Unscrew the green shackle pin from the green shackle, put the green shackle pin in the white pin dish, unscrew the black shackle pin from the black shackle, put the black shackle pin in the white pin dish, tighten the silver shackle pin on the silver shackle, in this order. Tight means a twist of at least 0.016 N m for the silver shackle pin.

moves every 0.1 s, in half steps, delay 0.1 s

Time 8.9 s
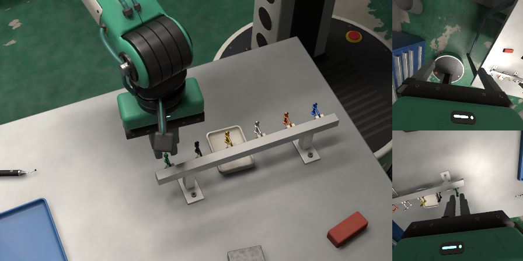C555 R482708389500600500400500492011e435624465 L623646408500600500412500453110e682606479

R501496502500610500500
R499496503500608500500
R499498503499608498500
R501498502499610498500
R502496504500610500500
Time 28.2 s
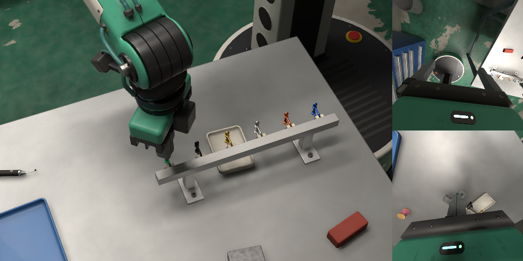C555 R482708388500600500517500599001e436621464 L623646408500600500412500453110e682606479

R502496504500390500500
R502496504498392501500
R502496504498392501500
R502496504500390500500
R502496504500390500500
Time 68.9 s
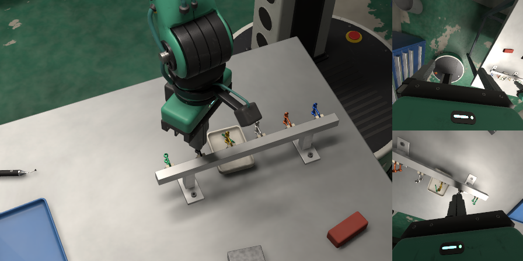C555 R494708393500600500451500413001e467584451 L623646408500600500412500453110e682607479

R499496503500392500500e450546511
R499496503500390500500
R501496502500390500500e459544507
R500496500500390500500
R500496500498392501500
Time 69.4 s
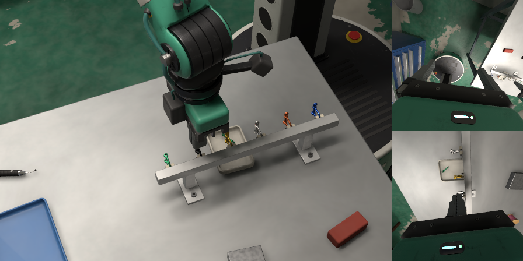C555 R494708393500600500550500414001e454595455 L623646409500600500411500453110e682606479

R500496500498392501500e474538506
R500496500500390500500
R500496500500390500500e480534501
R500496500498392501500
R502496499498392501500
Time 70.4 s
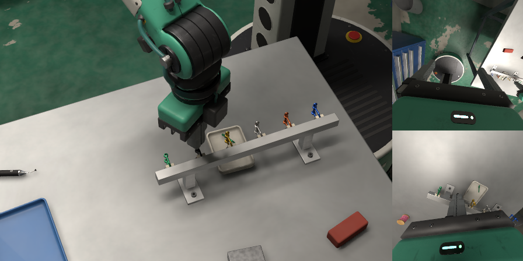C555 R494708393500600501550499587001e442611459 L623646408500600500412500453110e682606479

R504496500497390499500e494516501
R504496503499392498500
R504496503500390500500
R504496503500392500500
R504496505499392498500
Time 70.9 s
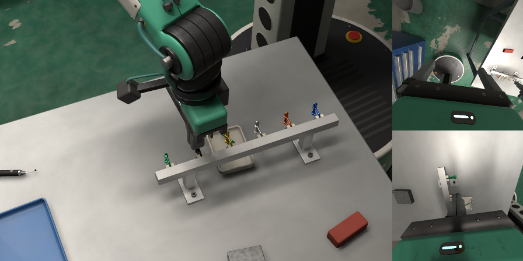C555 R494708392499600501450499586001e440616460 L623646408500600500412500453110e682607479

R504496505499392498500
R503496505500390500500e496510500
R503496505500390500500
R503496505500392500500
R501496506500398500511
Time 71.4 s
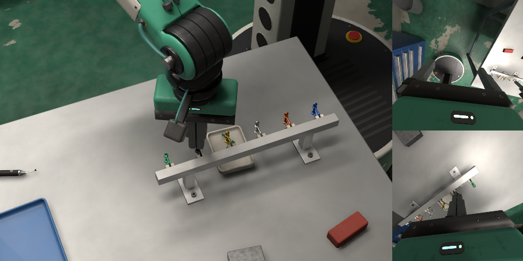C555 R494708392500600500401500489001e438620461 L623646408500600500412500453110e682607479

R501496506500438500500
R500496504
R501498502500498500500
hold
hold
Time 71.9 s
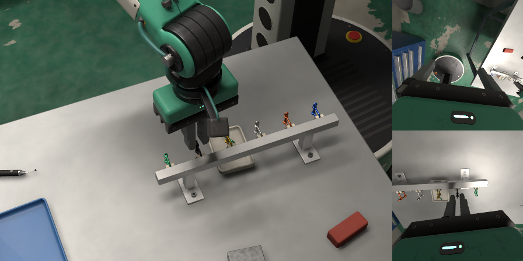C555 R494707393500600500412500453011e438621461 L623646409500600500412500453110e682607479

hold
R500498504500546500500
R500498504500592500500
R501496502499608498500e506490495
R501496502499610498500
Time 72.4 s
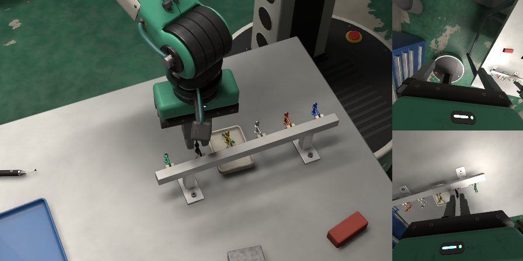C555 R494708393500600500401500485011e438620461 L623646408500600500412500453110e682607479

R501498502500610500500
R501498502500608500500
R501498502500608500500
R500496504499610498500e507486497
R500496504499610498500
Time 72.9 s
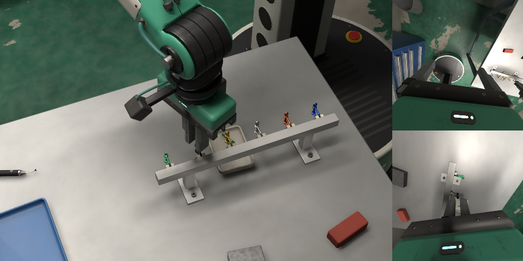C555 R494708393500600500438500578011e439617460 L623646408500600500412500453110e682607479

R502496504500608500500
R501498502500608500500
R501498502500610500500e508484494
R501498502500608500500
R501498502500608500500
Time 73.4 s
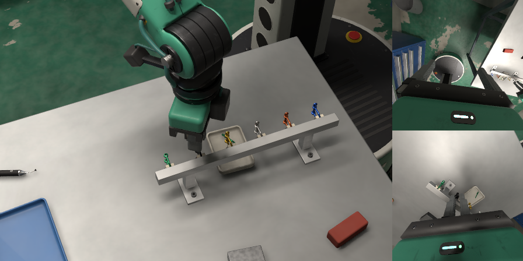C555 R494707393500600500547500588011e442611459 L623646408500600500412500453110e682606479

R501498502499610498500e513480494
R502496504499610498500
R502496504500610500500
R499498503500608500500
R501498502499610498500e520474490
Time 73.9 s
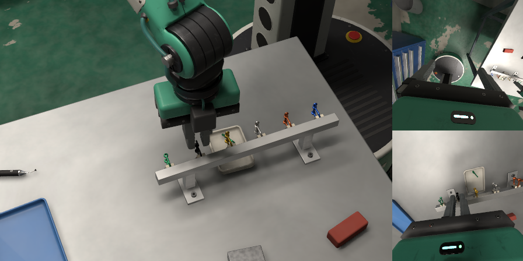C555 R494707393500600500599500515011e445606458 L623646409500600500412500453110e682607479

R501496502499610498500
R502496504500608500500
R502498504500608500500e529468486
R501498502499610498500
R501498502499610498500e537464484
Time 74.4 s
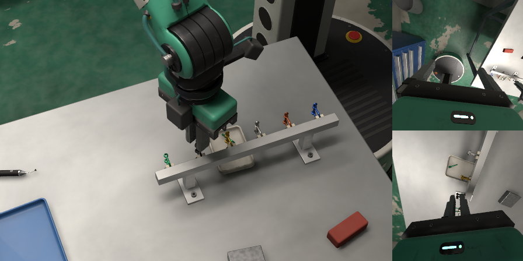C555 R494707393500600500562500422011e452597456 L623646408500600500412500453110e682607479

R499498503500610500500
R500498504500608500500
R502496504500608500500e549462481
R501496502500600500500
R501496502498562501500
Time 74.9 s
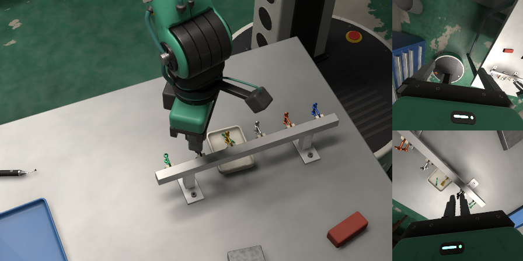C555 R494707393500600501463501407011e464586452 L623646408500600500412500453110e682607479

R501498502498522501500
hold
R499498503499500498488
hold
R502496504500498500500
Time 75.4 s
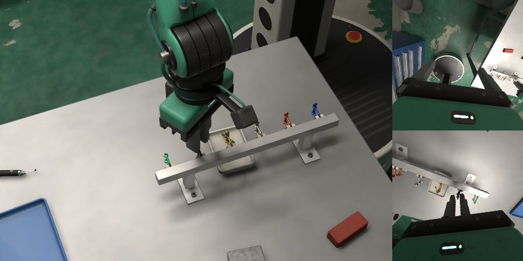C555 R494708393500600500438500421010e468583451 L623646408500600500412500453110e682606479

hold
R502496504500492500500
R502496504500454500500
R502496504500412500500e458536509
R502496504500394500500
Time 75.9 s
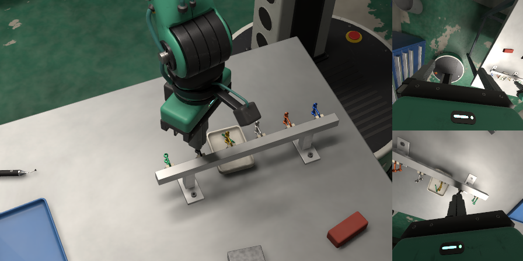C555 R494708393500600500451500413000e465585452 L623646408500600500412500453110e682607479

R502496504500392500500
R501496502500390500500e455544508
R501496502500392500500
R501496502500390500500
R501496502500390500500e470540506
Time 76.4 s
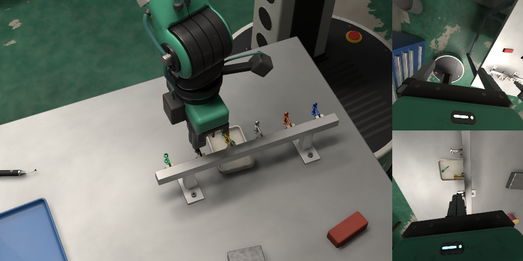C555 R494708393500600500550500413000e453596456 L623646409500600500412500453110e682606479

R501496502500392500500
R501496502500392500500
R501496502500392500500e479532503
R501496502500390500500
R503496501498390501500
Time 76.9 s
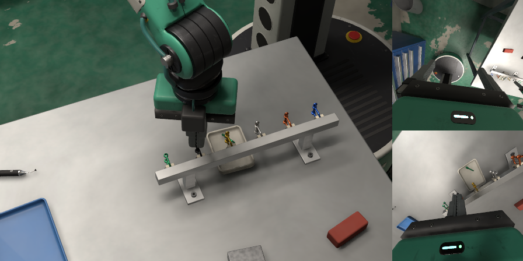C555 R494708393500600501600500500000e445605458 L623646408500600500412500453110e682606479

R503496501500392500500
R503496501500392500500e489524501
R503496501499390498500
R503496501499390498500
R503496501498390501500
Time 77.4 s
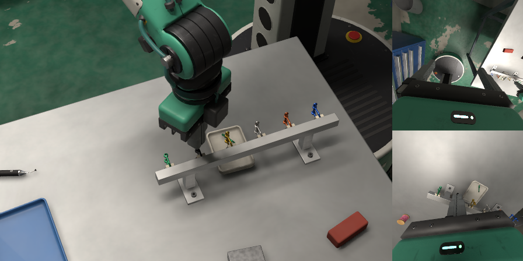C555 R494708393500600501550500587000e442612459 L623646408500600500412500453110e682607479

R503496501498392501500e493516499
R504496503500392500500
R504496503500390500500
R504496503499392498500
R502496504499390498500
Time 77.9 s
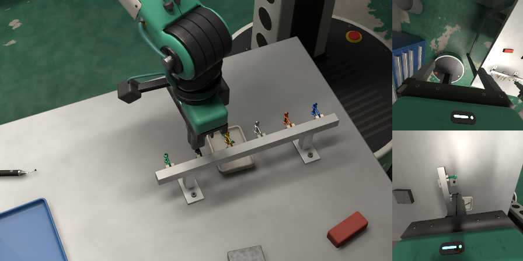C555 R494708393499600500450499587000e439617460 L623646408500600500412500453110e682607479

R502496504500392500500
R502496504500392500500e498510496
R502496504500390500500
R502496504500392500500
R500496504500398500511
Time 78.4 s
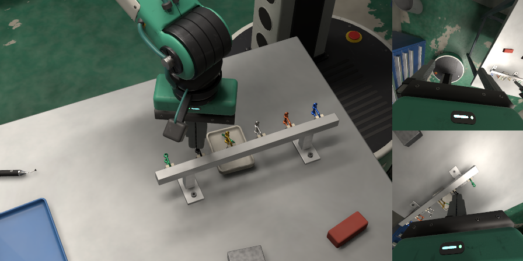C555 R494708392500600500400500500000e438620460 L623646408500600500412500453110e682606479

R500496504500436500500
hold
hold
hold
hold
R501498502500546500500
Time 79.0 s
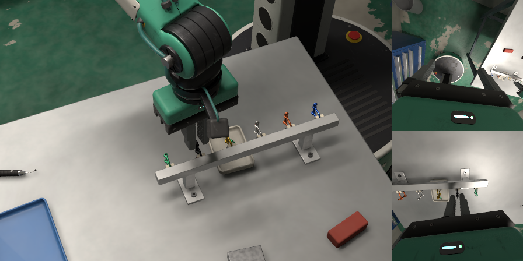C555 R494707393500600500412500453011e438621461 L623646408500600500412500453110e682607479

R501496502500592500500
R501496502499608498500
R502498504497610499500
R500498504500610500500e506488495
R499498503500608500500
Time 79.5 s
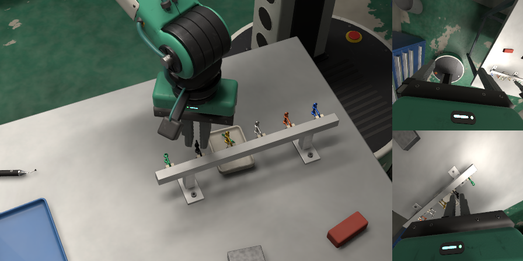C555 R494707393500600500404500527011e438619461 L623646408500600500412500453110e682607479

R501498502500610500500
R502496504500610500500
R502496504500610500500
R501496502499610498500e508488494
R501498502499608498500
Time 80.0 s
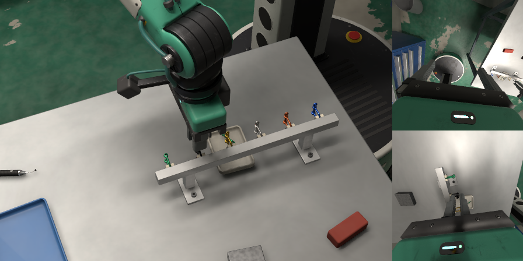C555 R494707393500600500476500597011e440616460 L623646408500600500412500453110e682606479

R501498502500608500500
R502498504500610500500
R499498503500600500500e510484493
R499498503500562500500
R501496502499522498500
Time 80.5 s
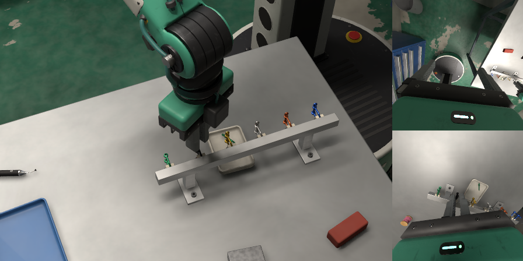C555 R494707393500600500570500572011e442611459 L623646408500600500412500453110e682607479

hold
R500498504500500500489
R502498504
hold
hold
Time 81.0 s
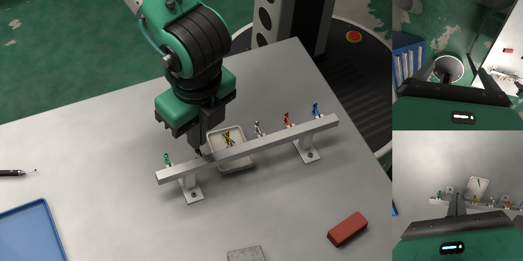C555 R494707393500600500577500564001e443610459 L623646408500600500412500453110e682606479

R501496502500492500500
R501496502500456500500
R501496502500418500500
R501496502500400500500
R501496502498398501500e495516498
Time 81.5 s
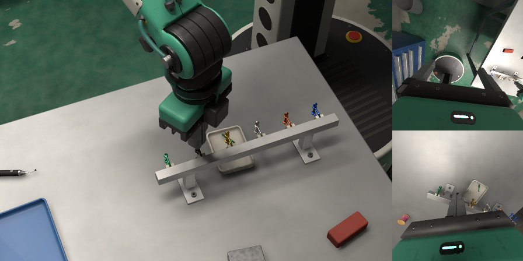C555 R494707393500600500552500586001e441612460 L623646408500600500412500453110e682607479

R501496502498398501500
R501496502500396500500
R501496502500396500500
R501496502498404501500
R502496504498440501500
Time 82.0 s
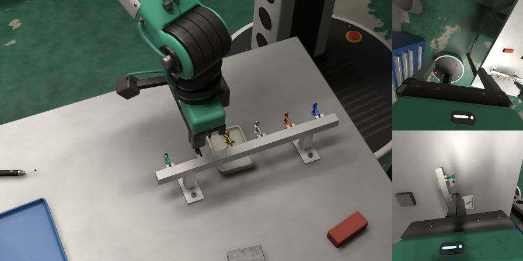C555 R494707393500600500457500590001e439617460 L623646408500600500412500453110e682607479

R502496504500480500500
R499496503
R501494502
hold
hold
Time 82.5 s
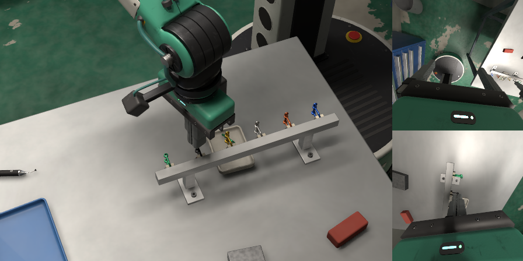C555 R494707393500600500435500576001e439617461 L623646408500600500412500453110e682607479

hold
R499490503
R499482503
R502474504
R503470505
R509464514495498498500e502474519
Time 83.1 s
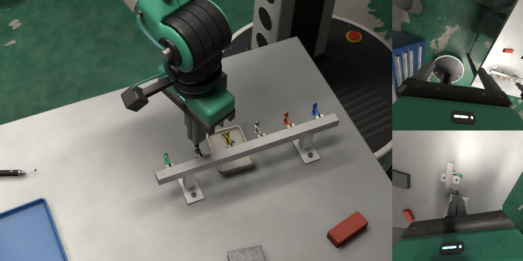C555 R494703393500600500435500576001e439616462 L623646408500600500412500453110e682607479

R518462524487496495500
R528470540476494492500
R536484552468492489500
R541500553465490488500
R540516547465490488500
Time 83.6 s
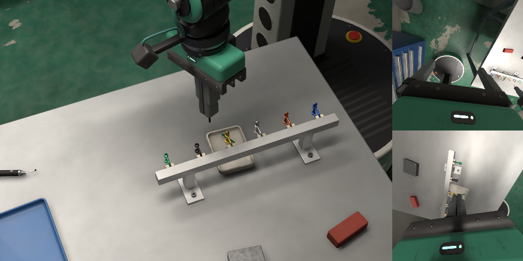C555 R500696400506598483432517571001e439606475 L623646409500600500412500453110e682607479

R535534532465490488500
R530548517466490490500
R521554503473492491500
R513552494480494494500
R509540491488498497500
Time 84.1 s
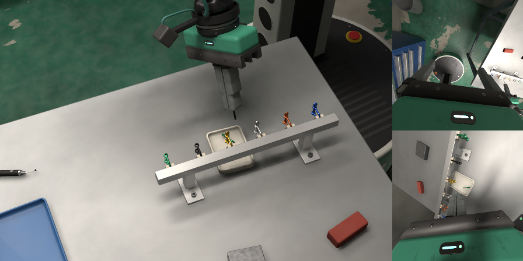C555 R509707407518587455429544556001e436608481 L623646408500600500411500453110e682607479

R505526493
R501512497
R501502502
hold
hold
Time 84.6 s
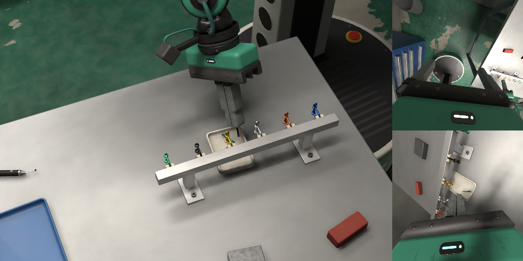C555 R510714405520585451429547553001e434615477 L623646408500600500412500453110e682607479

hold
hold
R500498500
hold
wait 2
R502508499
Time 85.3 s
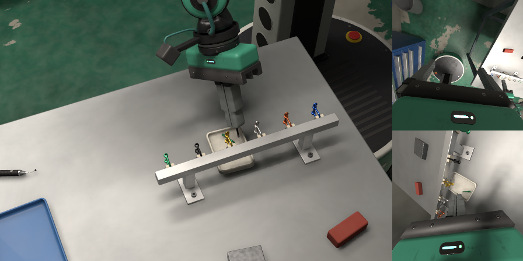C555 R510714405520585451429547553001e434616476 L623646408500600500412500453110e682607479

R503518496
R502520495
R503516496
hold
hold
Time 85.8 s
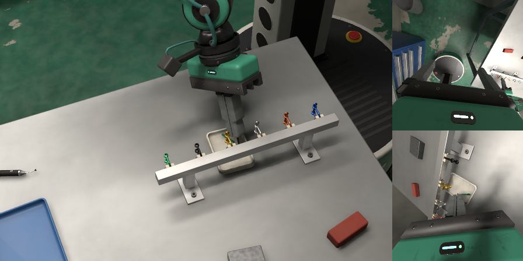C555 R510718403520585451429547553001e434619473 L623646408500600500411500453110e682607479

hold
hold
R501498502500500500510
R501498502500500500509
hold
hold
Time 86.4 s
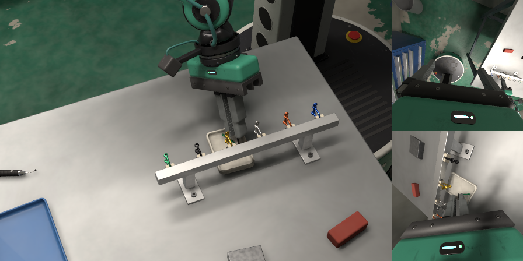C555 R510718403520585451429547553009e434620473 L623646408500600500412500453110e682607479

hold
hold
hold
hold
hold
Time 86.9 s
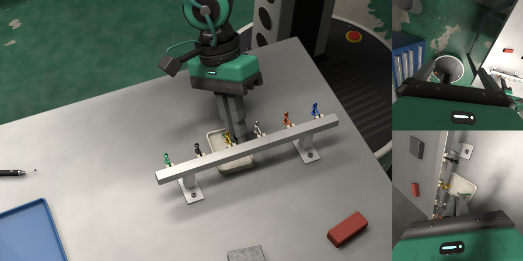C555 R510718403520585451429547553009e434620473 L623646408500600500412500453110e682607479

hold
R499484507504502500500
R496468511511508499500
R494454516522516500500e508468512
R493444519531524500506e509470509
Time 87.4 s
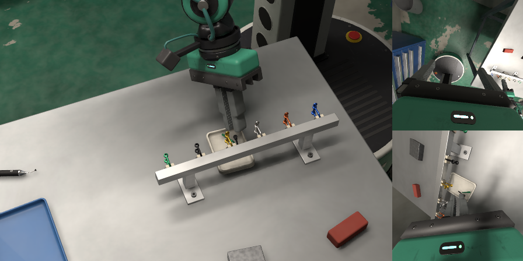C555 R509714405518588455432544559009e434616474 L623646408500600500412500453110e682607479

R497438517534528501500
R503440512535528503500
R516452497534528506500
R532468483534528506500
R539490475530526508500
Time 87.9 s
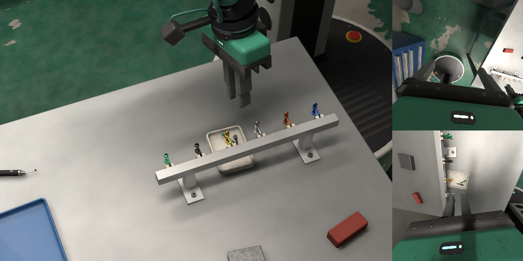C555 R511699406507598482450519585015e436614471 L623646409500600500412500453110e682607479

R534512475526524508500
R520522486519518507500
R507520497509510505500
R503510501504504503500
hold
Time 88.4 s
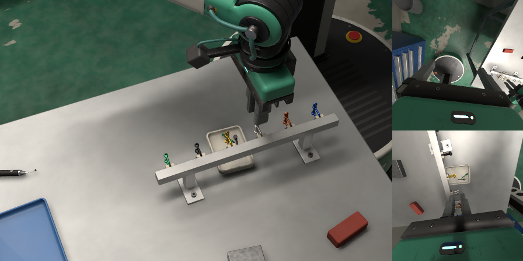C555 R517702401500600500465500594015e438640451 L623646408500600500411500453110e682607479

hold
hold
R501506502498504501500
R502514504
R500516504499504498500
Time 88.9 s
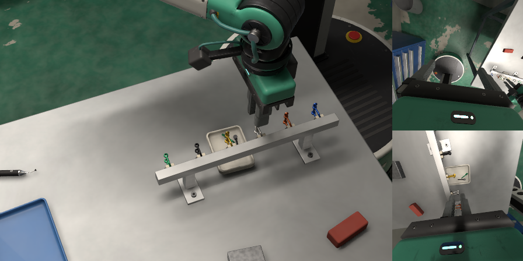C555 R517704401499600500466500594015e438642450 L623646408500600500412500453110e682607479

R500514504499506498500
R502510504500506500500
R501508502500506500500
hold
hold
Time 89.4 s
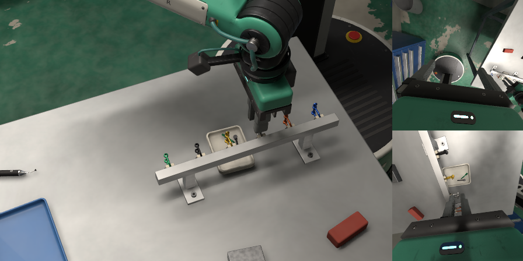C555 R517708401500600500471500596015e438642450 L623646408500600500412500453110e682607479

hold
R502498504500500500497
hold
hold
R499498503500500500497
hold
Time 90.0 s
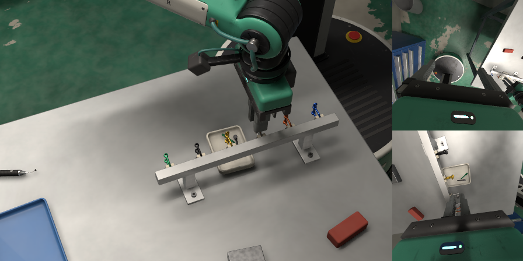C555 R518708401500600500471500596012e438642450 L623646408500600500412500453110e682607479

R499498503500500500497
hold
R501496502498500501497
hold
hold
